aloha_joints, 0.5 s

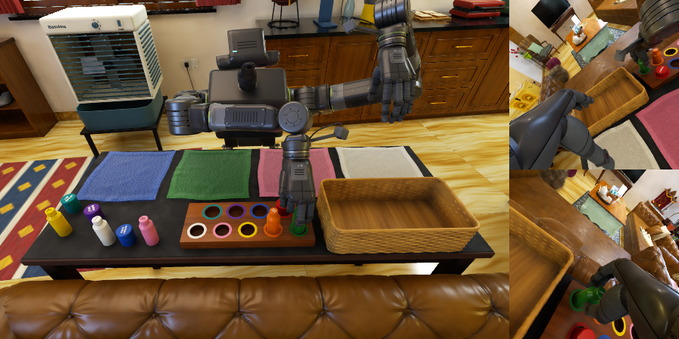R joints 136 -7 -89 62 -106 85 -110, 660 128 88, 0 0 -100, 100 -1 0, 24, tips 15 25 125, 23 64 125, 6 65 125, -10 43 56, -22 42 51. L joints 159 67 -73 104 99 -111 39, 457 342 258, 0 0 -100, -100 1 0, 96, tips 15 12 123, 21 -106 124, 4 -106 125, -13 -107 122, -28 -104 102. Torso joints 38. Base. Camera 1077 21 572, -77 0 -64, 1 100 -2
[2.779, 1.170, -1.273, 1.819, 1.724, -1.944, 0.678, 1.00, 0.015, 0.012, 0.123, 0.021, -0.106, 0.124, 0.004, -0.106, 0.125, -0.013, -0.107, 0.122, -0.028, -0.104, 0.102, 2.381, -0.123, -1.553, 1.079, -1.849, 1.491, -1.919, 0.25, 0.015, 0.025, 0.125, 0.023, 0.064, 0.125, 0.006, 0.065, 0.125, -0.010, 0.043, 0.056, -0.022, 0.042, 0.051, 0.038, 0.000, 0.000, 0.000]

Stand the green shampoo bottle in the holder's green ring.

[2.779, 1.171, -1.273, 1.819, 1.724, -1.944, 0.679, 1.00, 0.015, 0.012, 0.123, 0.021, -0.106, 0.124, 0.004, -0.106, 0.125, -0.013, -0.107, 0.122, -0.028, -0.104, 0.102, 2.364, -0.117, -1.565, 1.099, -1.860, 1.478, -1.902, 0.10, 0.017, 0.041, 0.121, 0.023, 0.056, 0.124, 0.006, 0.058, 0.123, -0.010, 0.043, 0.056, -0.022, 0.042, 0.051, 0.038, 0.000, 0.000, 0.000]
